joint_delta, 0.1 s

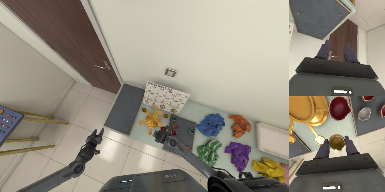R joints -21 23 -39 105 -11 -74 -88, 182 -119 169, 0 0 -100, -60 -80 0, 50. L joints -17 68 -63 110 38 -28 58, 273 361 240, 67 0 -74, 0 100 0, 47. Torso joints 772. Base. Head -6 69. Camera 216 -6 1079, 36 -4 -93, -10 -99 0

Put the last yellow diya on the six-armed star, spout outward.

R561453459457502468503491 L500500500500499500500500 B500500500 E501500
